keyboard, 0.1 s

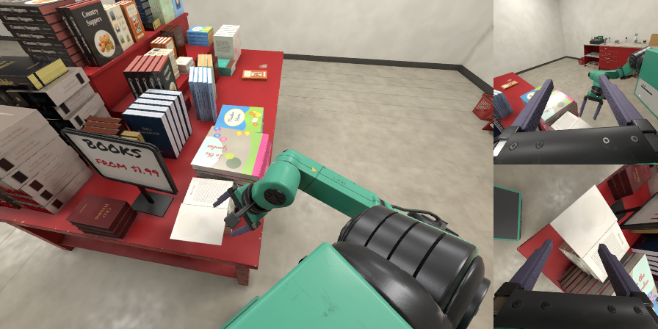R -56 494 240, -52 85 12, -54 -43 73, 80. L -276 133 143, 83 7 55, 55 -1 -83, 80. Camera 754, 0 75 66, 100 0 0

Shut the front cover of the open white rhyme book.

R> a1 f7 i1 q1 j1
